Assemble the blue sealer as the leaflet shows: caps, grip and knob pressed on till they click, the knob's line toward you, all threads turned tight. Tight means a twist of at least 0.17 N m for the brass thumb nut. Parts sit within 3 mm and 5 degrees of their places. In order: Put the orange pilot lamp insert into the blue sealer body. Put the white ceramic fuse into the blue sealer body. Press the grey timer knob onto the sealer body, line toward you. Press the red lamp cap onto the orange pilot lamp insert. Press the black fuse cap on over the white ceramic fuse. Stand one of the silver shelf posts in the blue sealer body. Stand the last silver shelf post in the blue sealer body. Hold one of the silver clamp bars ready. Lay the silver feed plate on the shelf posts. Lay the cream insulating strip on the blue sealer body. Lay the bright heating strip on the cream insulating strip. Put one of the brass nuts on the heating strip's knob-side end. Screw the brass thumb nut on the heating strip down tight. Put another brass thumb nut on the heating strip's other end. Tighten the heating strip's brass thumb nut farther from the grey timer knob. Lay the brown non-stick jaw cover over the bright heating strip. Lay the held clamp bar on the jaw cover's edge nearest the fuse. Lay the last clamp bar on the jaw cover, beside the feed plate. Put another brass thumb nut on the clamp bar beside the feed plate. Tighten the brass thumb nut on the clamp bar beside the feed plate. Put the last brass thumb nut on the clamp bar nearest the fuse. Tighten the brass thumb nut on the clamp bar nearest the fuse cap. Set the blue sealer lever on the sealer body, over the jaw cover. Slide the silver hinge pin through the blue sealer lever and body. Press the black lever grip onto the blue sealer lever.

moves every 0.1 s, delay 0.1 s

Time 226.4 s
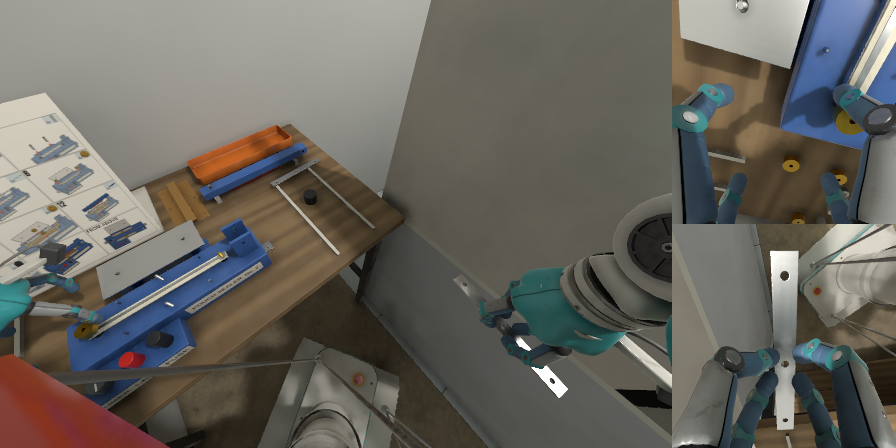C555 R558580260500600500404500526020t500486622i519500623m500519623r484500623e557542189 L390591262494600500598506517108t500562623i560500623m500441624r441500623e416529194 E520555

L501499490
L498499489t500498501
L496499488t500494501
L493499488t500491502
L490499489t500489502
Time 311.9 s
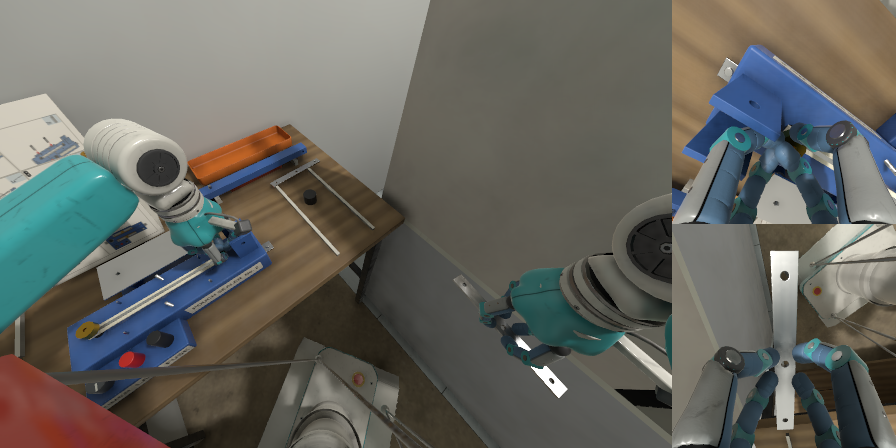C555 R558580260500600500404500526020t500486622i519500623m500519623r484500623e557542189 L446591296501600501550501413013t500516622i509500620m500489620r501500613e411540231 E520555

L498500499500500500500t500480488i477500483m500524484r510500492
L500498501t500493496i491500495m500509495r504500497
L500498501t500501500i501500500m500499500r499500500
Lt500502500i502500500m500498500r498500500
L500499501t500503500i503500500m500496501r497500501
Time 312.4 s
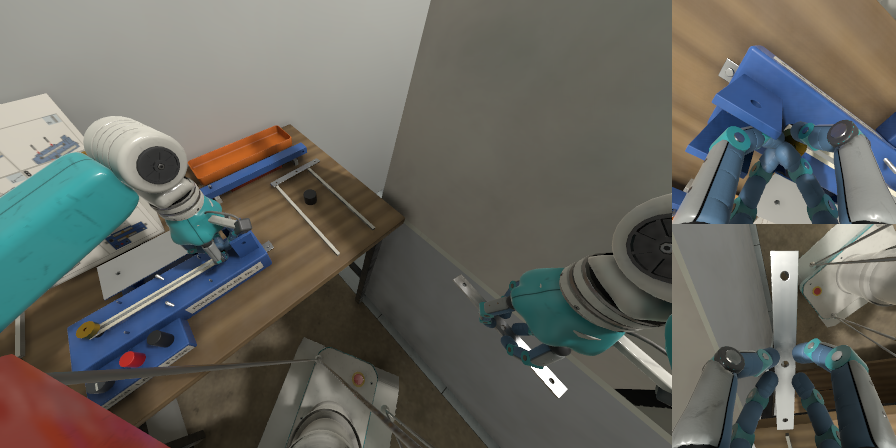C555 R558580260500600500404500526020t500486622i519500623m500519623r484500623e557542189 L446591296501600501550500413016t500518622i510500620m500489621r500500613e411540232 E520555

Lt500503500i504500500m500495500r496500501
Lt500506500i510500502m500491501r487500506
Li510500502m500492501r484500507
Lt500502501i509500502m500493502r484500507
L500500499500497500500r486500506
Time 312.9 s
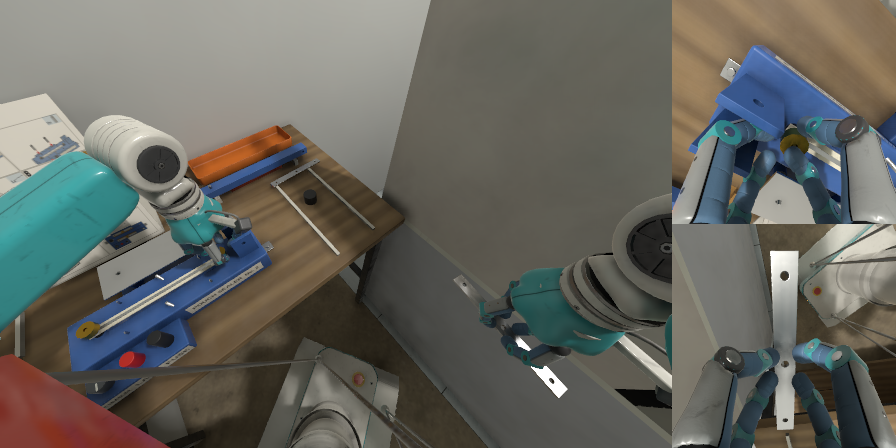C555 R558580260500600500404500526020t500486622i519500623m500519623r484500623e557542189 L446590297501600501550501413032t500524623i520500622m500479622r488500618e411540232 E520555

L497502497500482500500i503500501r485500506
L495505494499468501500i502500501r483500507
L496505494498475501500r480500508
L497504495498489501500r477500509
L498504496r474500509
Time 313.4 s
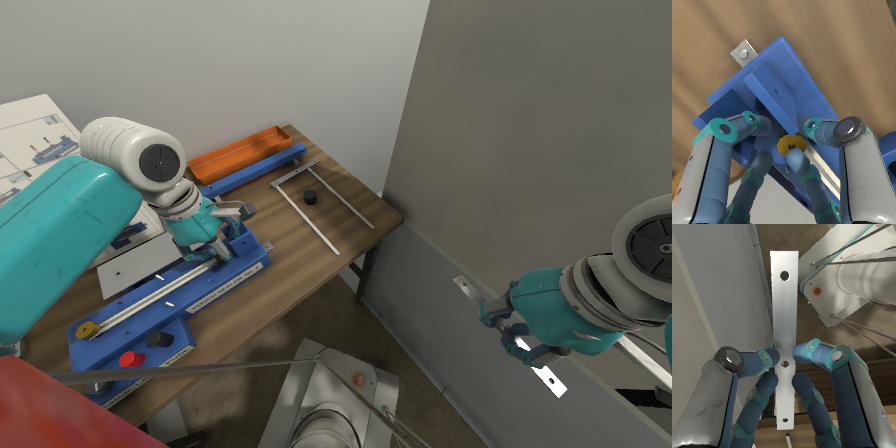C555 R558580260500600500404500526020t500486622i519500623m500519623r484500623e557542189 L445591296500600501575500434033t500524623i523500623m500477623r488500617e418541228 E520555

Lm500499500r472500509
Lt500495500i496500500m500503501r485500509
L498505496t500494500i495500500m500504500r493500506
L498506496t500494500i495500500m500505500r494500506
Lt500494500i495500500m500506500r495500506
Lt500499500i495500500m500505500r495500506
